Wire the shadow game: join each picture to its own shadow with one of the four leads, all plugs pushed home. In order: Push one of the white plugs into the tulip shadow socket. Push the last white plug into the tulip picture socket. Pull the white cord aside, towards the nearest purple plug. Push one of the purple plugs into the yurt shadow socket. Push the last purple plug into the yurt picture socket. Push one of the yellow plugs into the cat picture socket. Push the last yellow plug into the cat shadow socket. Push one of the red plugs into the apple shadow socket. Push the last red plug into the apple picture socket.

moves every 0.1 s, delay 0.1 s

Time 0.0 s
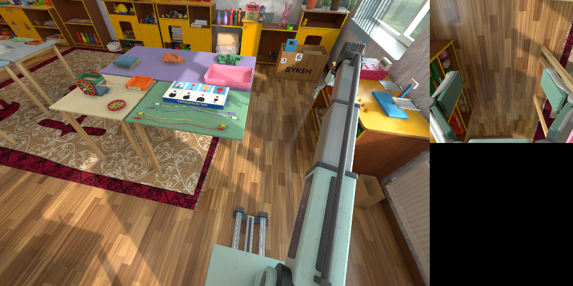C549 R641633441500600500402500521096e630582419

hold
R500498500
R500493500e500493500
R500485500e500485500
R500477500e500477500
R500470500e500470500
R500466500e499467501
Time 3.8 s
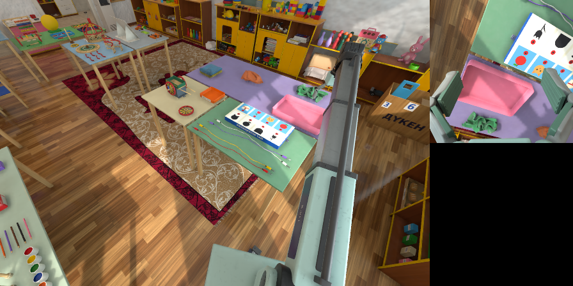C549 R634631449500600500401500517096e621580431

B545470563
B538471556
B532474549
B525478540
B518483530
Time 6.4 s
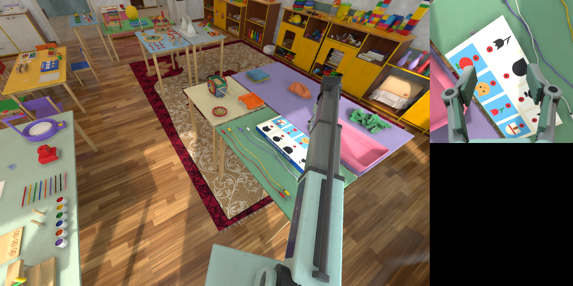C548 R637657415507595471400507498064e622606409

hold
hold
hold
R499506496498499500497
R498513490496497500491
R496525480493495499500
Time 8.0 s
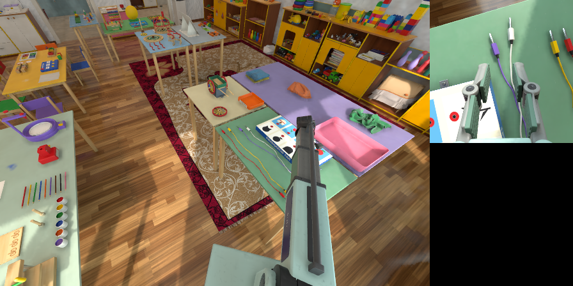C548 R629697384523578442405504468030e606651393

R497545464488490499500
R499536471491493499500
R500526479494495499500
R500515488
hold
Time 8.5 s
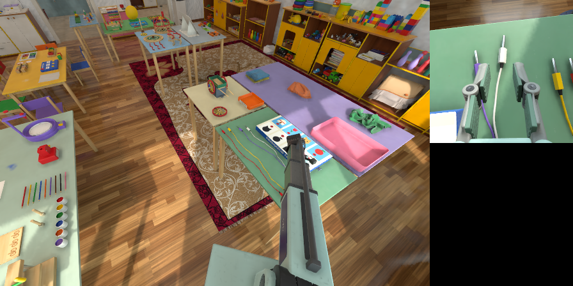C548 R628713371532569435410500457030e602667386

hold
hold
hold
R503505496500503500500
R506512492499505500500
R510521487499508501500
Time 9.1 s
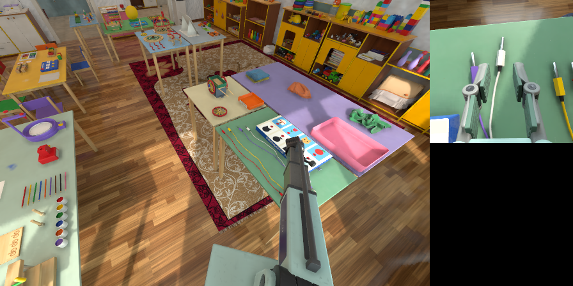C548 R629715370531568434410500457030e603669385

R512528484499510501500
R511528484500508500500
R508525486500505500500
R505518489
R502511494
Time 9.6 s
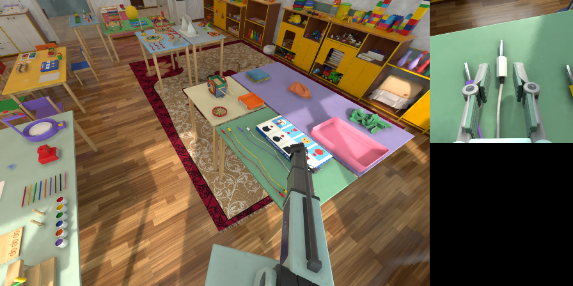C548 R633725364524568431406499467030e609678382

R501506497
hold
hold
R500500500500500500470
hold
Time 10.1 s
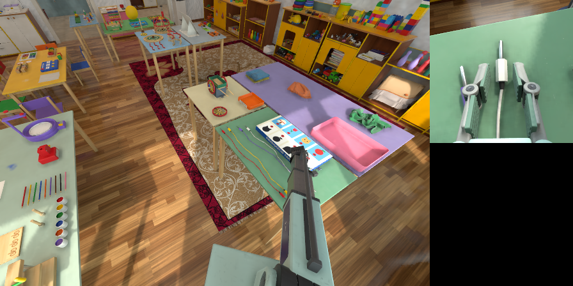C548 R633727363524568431406499467030e610679381

hold
hold
hold
hold
R500495502501501500500
R499490504502501499500
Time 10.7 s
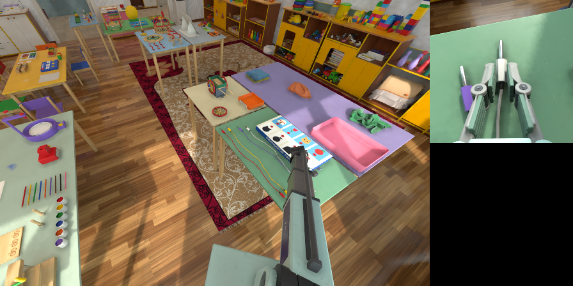C548 R633727363524568431406499467014e610679381

R498482509505503498500
R497476512508506497500
R498474515513509495500
R499475516516512493500
R501477518518514492500
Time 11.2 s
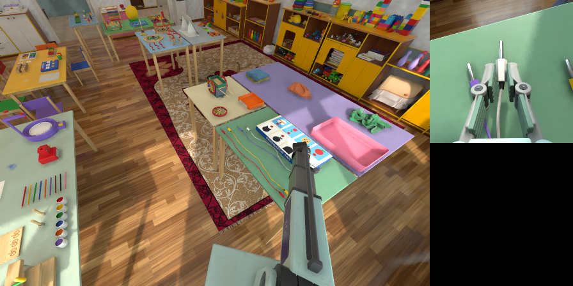C548 R632719367522574436404507475014e610667381

R502479519519515492500
R503481519519515492500
R504482520520514492500
R505483521520514491500
R505483521520514491500
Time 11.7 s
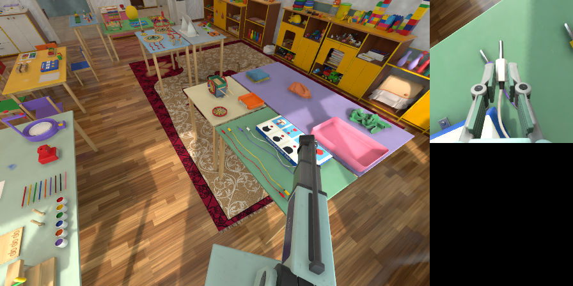C548 R633711375520586454402522499014e612654379

R506484522520514492500
R507485522520514492500
R508485523520515492500
R508486523520515492500
R508486524519515491500
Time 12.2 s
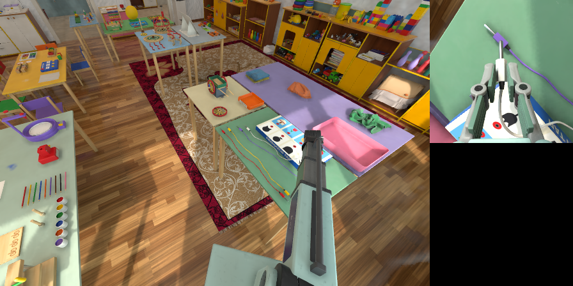C548 R636704384523594475408530526014e612646376

R509487524519514491500
R509488524520514491500
R509489524520514492500
R509490524520514492500
R510490525520514492500
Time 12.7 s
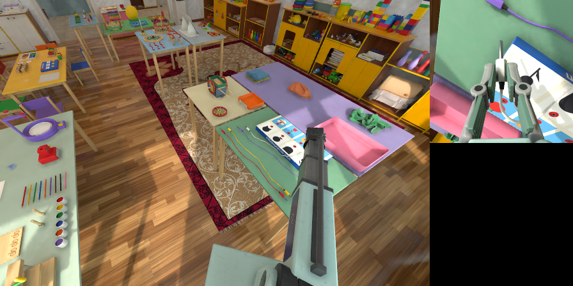C548 R640699393532595495420530552014e611641374

R511491526520514491500
R511492526520514491500
R511495526520514491500
R511497525520514492500
R511500525520515492500
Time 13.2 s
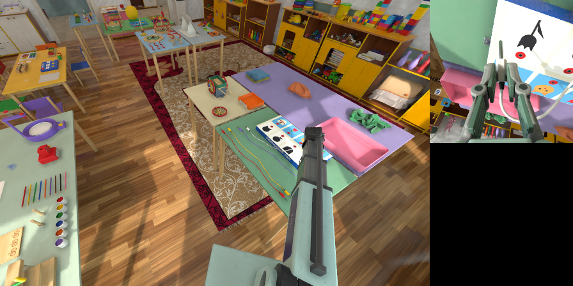C548 R644696404544589513436521574014e608642374

R511503524520514492500
R510509522519514492500
R509514519518513492500
R507519514514510494500
R504522509510507495500
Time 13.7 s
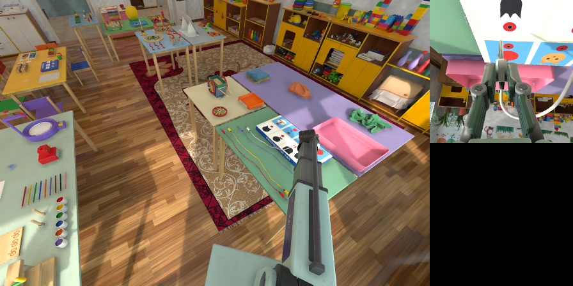C548 R649699413558578526454505589014e606651376

R502519505506504497500
R501515502
R500509501
hold
hold
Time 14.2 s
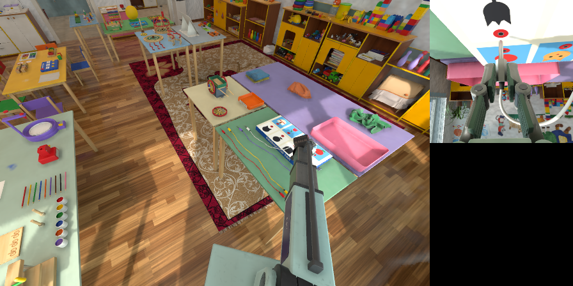C548 R650705415562574528458500591014e605657377

hold
hold
hold
hold
hold
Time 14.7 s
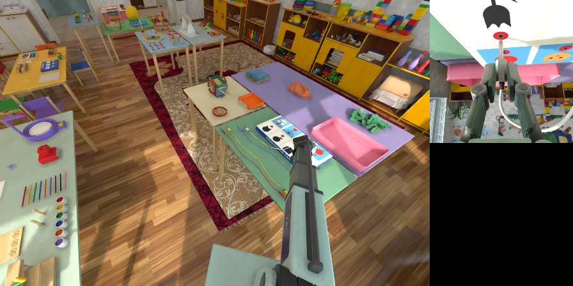C548 R649706415562574528458500591014e605657377

hold
R500502499
R500504499
R499507500
R499509500
R500511500
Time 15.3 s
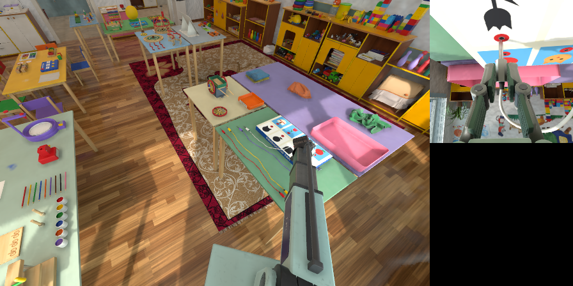C548 R649707415562574528458500591014e604659377

R500512500
R500513500
R500513500
R500514500
R501515500
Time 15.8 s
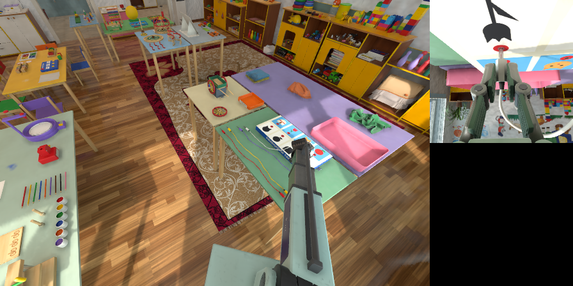C548 R649711415562573529458500591014e604663377

R501515500
R501518500
R501516500499501502500
hold
hold
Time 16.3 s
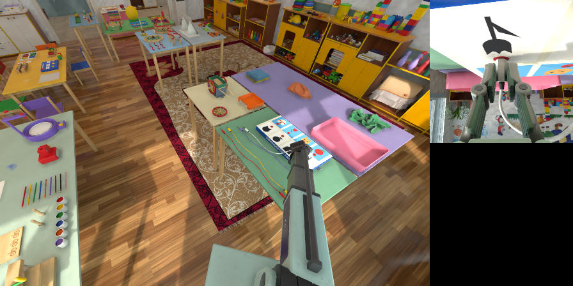C548 R649715415562573529458500591014e604666377

R501508500
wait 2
R501505500
R501502500499501502514
R501501500
R501501500499500501500
hold
R500498500
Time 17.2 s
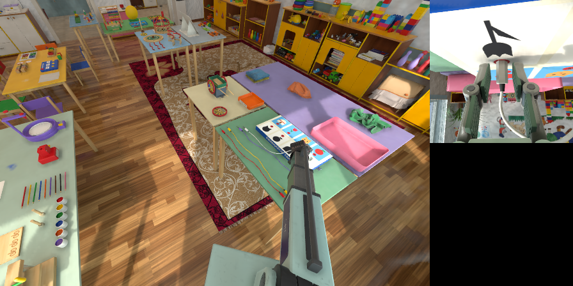C548 R649715415562573528459500591028e604666377

R498495499
R495490498
R490481498501501502500
R485474500501502503500
R478472506502505507500
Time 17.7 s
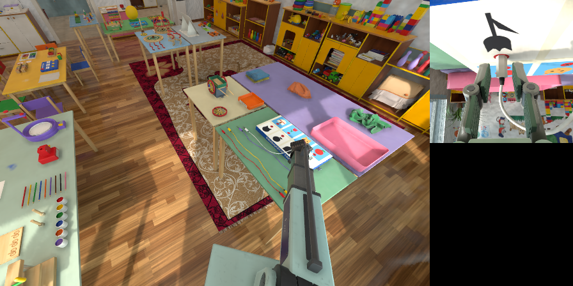C548 R647711414561574528459499591028e603661376

R473475512503508511500
R469481519505511516500
R467487524506513518500
R467492527506514520500
R466495528506514520500
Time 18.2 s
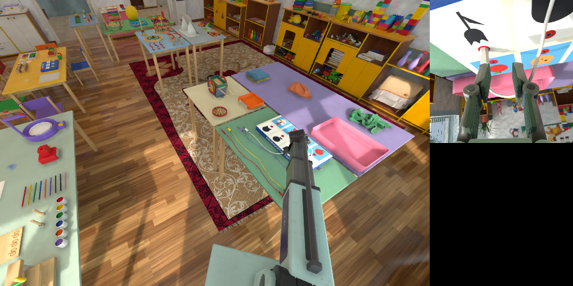C548 R636703420550583525473487595028e598650384

R466497529506514520500
R466498528506514520500
R466499529506514520500
R466500529506514521500
R466501530506514521500
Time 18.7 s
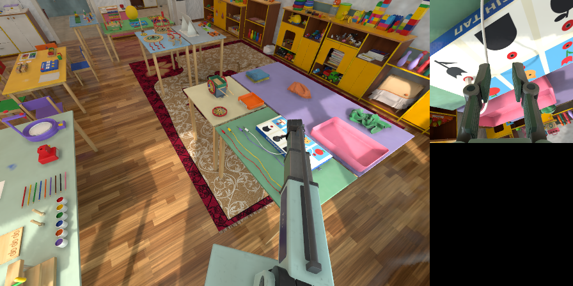C548 R622701432531592525498475597028e597645396

R466502530506514520500
R466502530507514520500
R466502530507514520500
R467502530507514520500
R467503530506514521500
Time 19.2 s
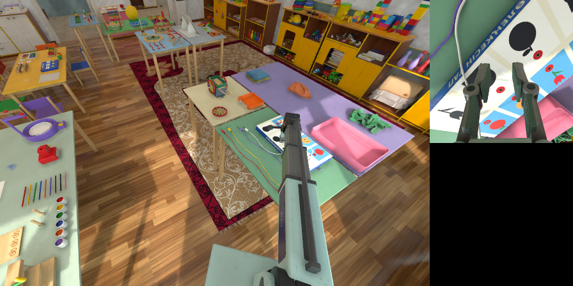C548 R608702444509595529525469592028e596645405

R467504530506514521500
R467504530506514521500
R467505530507514520500
R467505530507514520500
R468506530507514520500
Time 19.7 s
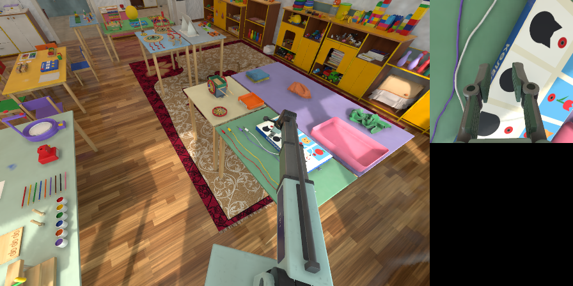C548 R595704457489592538551473581028e594648412

R468506530506514520500
R468507530506514520500
R468508530506514520500
R469510530507514520500
R470512530507514520500
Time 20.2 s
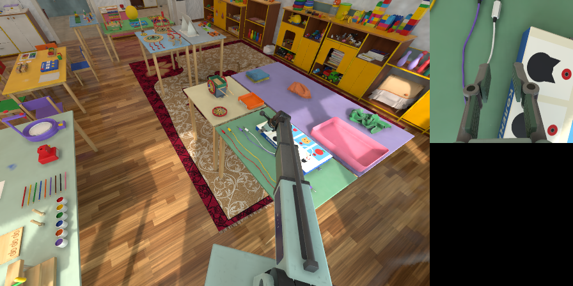C548 R581707469473582550573484567028e590656418

R472514529506513519500
R474515527506512518500
R480515522504509514500
R486512516503506509500
R492508509502503505500
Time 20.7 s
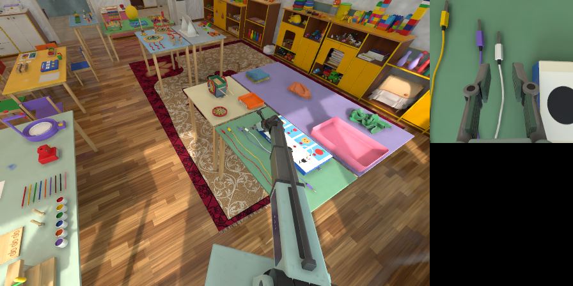C548 R571712480463570561585498553028e586667422

hold
hold
hold
hold
R498506503
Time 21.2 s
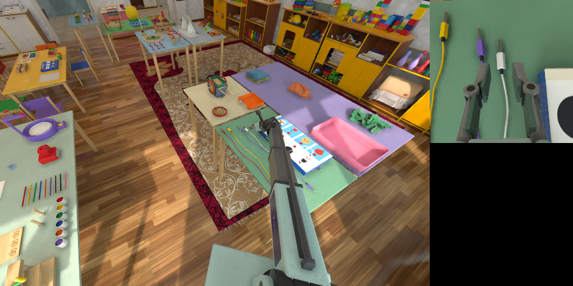C548 R570714482462568563586500551028e586669423

R496512507500499500500
R493521512500498500500
R491527515500497500500
R490528514
R491525512
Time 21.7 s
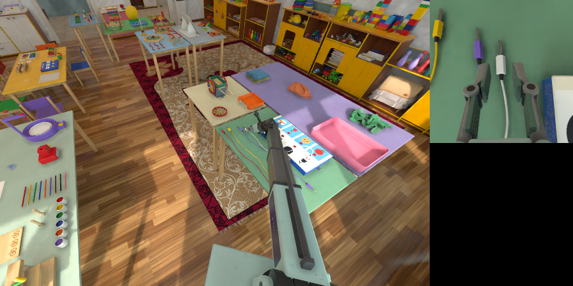C548 R567722486461568562585500553028e584676428

R494517508
R497510505
hold
R499503501
R500501500500500499472
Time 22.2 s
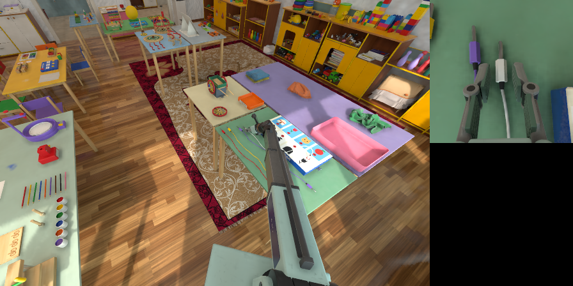C548 R565727489461568562584500554028e583680430

R500501500
hold
R500500500
hold
hold
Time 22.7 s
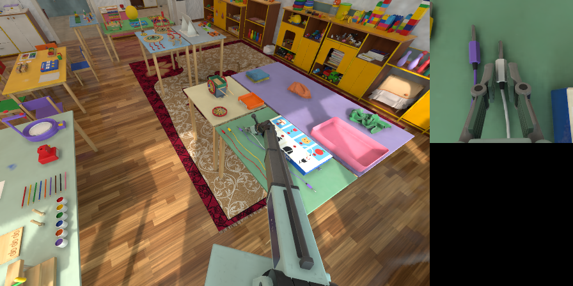C548 R565727489461568562584499554014e583680430

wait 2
R501495498500499500500
R503490496500499499500
R506480492499497496500
R508473489498494492500
R510468488497490487500
R512467487496488484500
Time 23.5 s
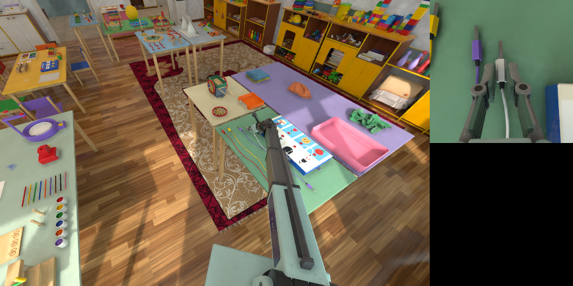C548 R567720486462571559582496557014e584671428

R514468487496486482500
R515470487496486481500
R517471488496485480500
R518473488496485480500
R520474489496485480500
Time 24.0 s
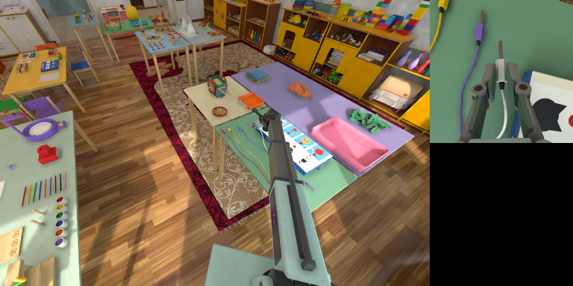C548 R573708481472583549566480573014e584654429

R522475489496486480500
R524476490496486480500
R526478490496486479500
R528480491496485479500
R530483491496485480500
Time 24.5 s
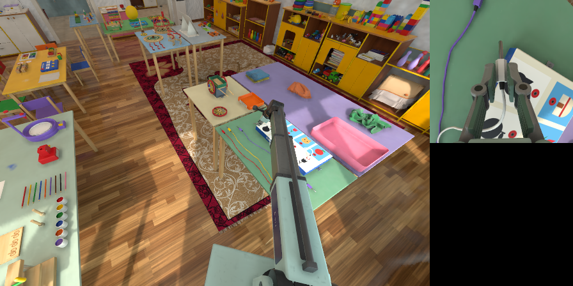C548 R583698476488591539542469585014e585642430

R531485492496485480500
R532486493496486480500
R533489493496486480500
R534492494496486480500
R535494495496485480500
